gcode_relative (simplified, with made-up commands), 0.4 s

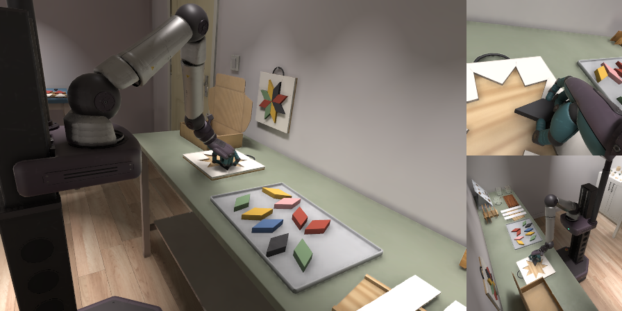R 553 149 15, 21 18 -96, 68 -74 1, 23, tips 17 20 107, 17 72 107, 6 45 63, -10 42 56, -22 42 51. Base. Camera -48 -748 465, 54 76 -35, 83 -55 8

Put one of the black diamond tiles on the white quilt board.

G91 G1 X0.5 Y-1.1 Z0.8 A0.0 B0.0 C0.0 S28.5
M100 (thumb) -1.9 -16.1 3.5
M100 (index) -2.1 15.9 4.1
